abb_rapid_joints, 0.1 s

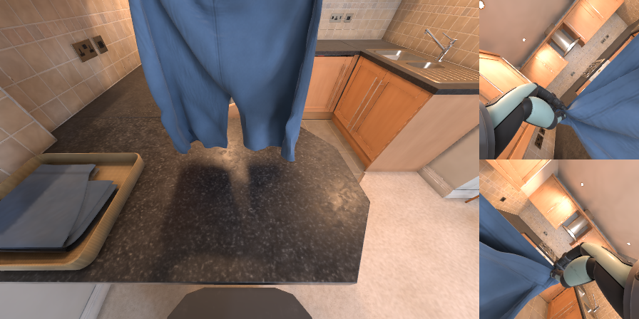R joints 128 58 -62 78 -144 100 -164, 576 -149 1435, 50 0 -87, 87 0 50, 0, tips 15 39 102, 19 47 106, 7 44 104. L joints 118 58 -45 78 94 -108 74, 581 190 1432, 50 0 -87, -87 0 -50, 0, tips 12 -40 101, 19 -47 105, 3 -46 103. Torso joints 240. Base. Head 0 39. Camera 147 0 1365, 69 0 -73, 0 -100 0
T_ROB_R: MoveAbsJ [128.3,58.0,-62.4,78.0,-144.0,100.3,-163.6], vmax, fine, tool0;
T_ROB_R: g_MoveTo 0.0;
T_ROB_R: Set_thumb [15.2,39.0,102.2];
T_ROB_R: Set_index [18.9,46.5,105.6];
T_ROB_R: Set_middle [6.5,43.9,103.9];
T_ROB_L: MoveAbsJ [117.6,58.1,-45.2,78.4,93.8,-108.1,74.4], vmax, fine, tool0;
T_ROB_L: g_MoveTo 0.0;
T_ROB_L: Set_thumb [11.5,-39.9,101.3];
T_ROB_L: Set_index [18.8,-46.5,105.3];
T_ROB_L: Set_middle [3.5,-45.5,103.5];
Set_torso [239.6];
Set_base [0.0,0.0,0.0];
Set_head [0.1,39.0];

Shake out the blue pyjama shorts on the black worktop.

T_ROB_R: MoveAbsJ [123.0,55.1,-52.0,77.6,-153.9,107.5,-169.6], vmax, fine, tool0;
T_ROB_R: Set_thumb [17.9,67.7,83.3];
T_ROB_R: Set_index [15.3,21.6,91.5];
T_ROB_R: Set_middle [4.3,34.6,98.6];
T_ROB_L: MoveAbsJ [117.8,58.1,-45.2,78.1,93.7,-108.3,74.3], vmax, fine, tool0;
T_ROB_L: Set_thumb [17.4,-66.4,83.9];
T_ROB_L: Set_index [15.6,-22.7,91.9];
T_ROB_L: Set_middle [3.6,-37.0,99.3];
Set_torso [237.7];
